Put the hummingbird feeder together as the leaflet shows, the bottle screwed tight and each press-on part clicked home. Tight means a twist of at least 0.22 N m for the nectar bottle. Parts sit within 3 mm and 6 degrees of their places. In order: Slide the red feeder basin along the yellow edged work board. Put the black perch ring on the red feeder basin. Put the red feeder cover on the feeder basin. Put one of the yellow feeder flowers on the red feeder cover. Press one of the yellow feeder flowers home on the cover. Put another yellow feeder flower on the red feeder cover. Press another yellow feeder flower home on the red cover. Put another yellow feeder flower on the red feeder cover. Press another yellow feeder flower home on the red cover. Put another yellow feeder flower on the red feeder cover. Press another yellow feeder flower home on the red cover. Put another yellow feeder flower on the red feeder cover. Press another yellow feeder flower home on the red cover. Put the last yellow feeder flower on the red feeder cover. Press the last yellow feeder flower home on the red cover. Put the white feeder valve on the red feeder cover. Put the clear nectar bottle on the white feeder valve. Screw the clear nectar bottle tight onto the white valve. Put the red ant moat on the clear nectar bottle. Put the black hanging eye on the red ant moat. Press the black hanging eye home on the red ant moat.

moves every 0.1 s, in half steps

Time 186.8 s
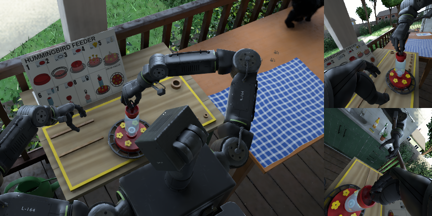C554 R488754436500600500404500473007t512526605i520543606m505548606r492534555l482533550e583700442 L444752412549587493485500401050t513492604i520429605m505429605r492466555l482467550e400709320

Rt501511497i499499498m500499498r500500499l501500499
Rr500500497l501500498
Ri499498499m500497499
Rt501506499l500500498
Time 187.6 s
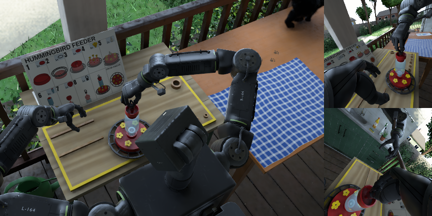C554 R488754436500600500404500473001t513532604i519542604m506547604r492534551l482534546e583700442 L444752412549587493485500401050t513492604i520429605m505429605r492466555l482467550e400709320

R502520499t501505498m500498499
R502524499
R500524500
R500522500
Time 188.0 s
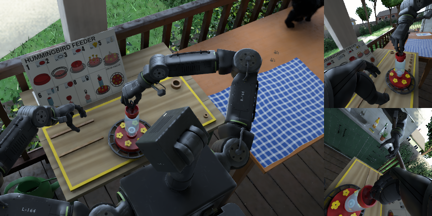C554 R488754436499600500404500473001t512531604i519542604m506547604r492535550l482534546e583699442 L444751412549587493485500401050t513492604i520429605m505429605r492466555l482467550e400709320

R500516500
R502506499
R502498499
R502492499
R502490499
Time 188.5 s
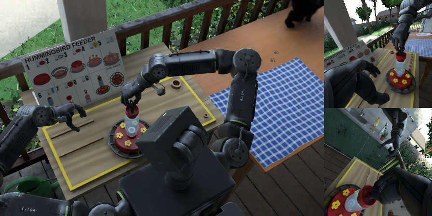C554 R488754436500600500404500473001t513531604i519542604m506547604r492535550l482534546e583700442 L444752412549587493485500401050t513492604i520429605m505429605r492466555l482467550e400710320

hold
Rl500500499
Rt500501500i501500500m499500500r500501499
hold
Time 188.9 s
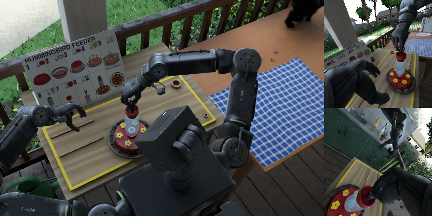C554 R488753436500600500404500473000t513534603i520542604m505547604r492535550l482534545e583699442 L444751412549587493485500401050t513492604i520429605m505429605r492466555l482467550e400709320

hold
R502502499t500501500i499500500m500499500
Rt500500499i499500500r500499501
Rt500499500i500501500m501500500
R502502499t500498500i500502500m501502500
Rt500497500i500503500m500503500
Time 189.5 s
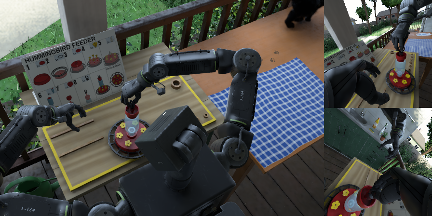C554 R488754436500600500404500473000t512533603i520543604m506547604r492535550l482534545e583699442 L444752412549587493485500401050t513492604i520429605m505429605r492466555l482467550e400709320

Rt500496500i500503500m500504500
Rt500490501i500512501m500509501r500500502l500500501
R502496496t500489502i500514501m500510501r500499503l500499503
R502482496t500490501r500499504
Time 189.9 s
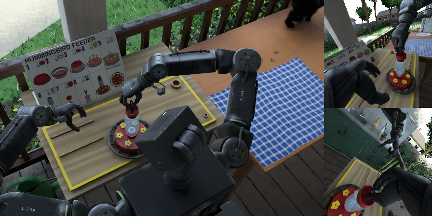C554 R488754436500600500404500473017t512525604i520553605m506556605r492534552l482533546e583699442 L444752412549587493485500401050t513492604i520429605m505429605r492466555l482467550e400709320

R503464498l500499503
R502450499i500503500l500500502
R502448499m500501500r500500501l501500502
R502460499
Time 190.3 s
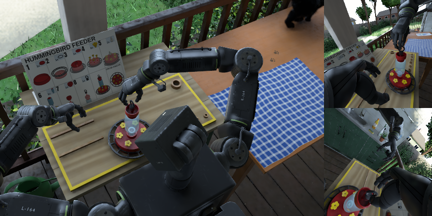C554 R488748436500600500404500473028t512519604i519560605m505560605r492533555l482533549e584698441 L444752412549587493485500401050t513492604i520429605m505429605r492466555l482467550e400709320

hold
hold
hold
hold
hold
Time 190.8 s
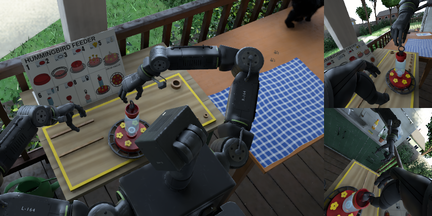C554 R488745436500600500404500473028t512519604i520560605m505560605r492533555l483533550e584697441 L444752412549587493485500401050t513492604i520429605m505429605r492466555l482467550e400709320

R515488507496504501500t500494500i500505500m500505500e511496495
R531478519490510500500t500488500i500511500m500511500
R560484541481522501500t500485500i500514500m500515500
R586500556471532501500
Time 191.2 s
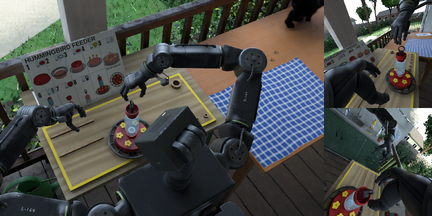C554 R491743439500600496403499477048t512510604i520570606m506570606r492533555l483533550e588697440 L443752412550587493485500401050t513492604i520429605m505429605r492466555l482467550e400710320

R608516572464540502500
R619526581458544501500e596554472
R624530585457546499500e590550467
R623530583457548499500e578544465
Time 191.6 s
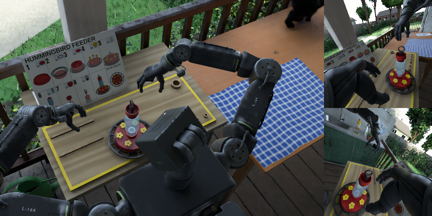C554 R508746450495597476400495500059t512504604i520575605m506576605r492533555l483533550e603705436 L444751412549587493485500401050t513492604i520429605m505429605r492466555l482467550e400710320

R621530580460546500500
R614528575460544500500
R599524564467536499500
R578520549473528500500
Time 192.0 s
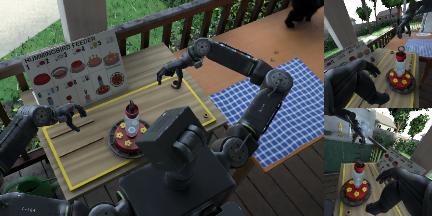C554 R525750461487590458403497524059t512503604i520575605m506576605r492533555l483533550e613712431 L444752412549587493485500401050t513492604i520429605m505429605r492466555l482467550e400710320

R550512531484518499500
R526506516492510499500
hold
hold
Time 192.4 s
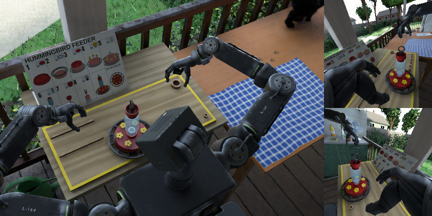C554 R531752465484587453405500532059t512503604i520575605m506576605r492533555l483533550e615714429 L444752412549587493485500401050t513492604i520429605m505429605r492466555l482467550e400710320

hold
hold
hold
hold
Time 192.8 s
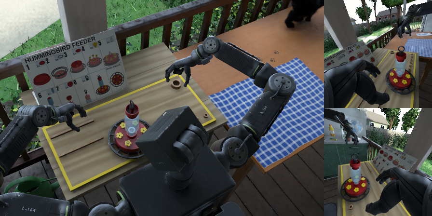C554 R532752466484587453405500532059t512503604i520575605m506576605r492533555l483533550e615714429 L444752412549587493485500401050t513492604i520429605m505429605r492466555l482467550e400710320

hold
hold
hold
hold
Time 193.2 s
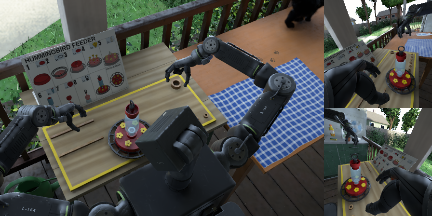C554 R532752466484587453405500532059t512503604i520575605m506576605r492533555l483533550e615714429 L444752412549587493485500401050t513492604i520429605m505429605r492466555l482467550e400710320

done
